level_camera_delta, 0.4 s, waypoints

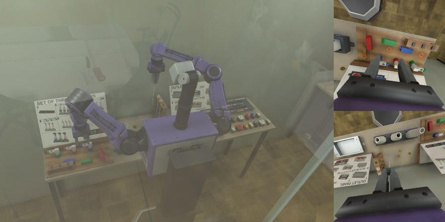R 35 896 1318, 1 100 0, -93 1 -37, 11. L -357 1188 1027, 0 100 0, -93 0 -37, 50. Base. Camera 1361, 8 65 76, 99 -12 0

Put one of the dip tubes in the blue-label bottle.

R392511384500500501498 L500500500 B500500500
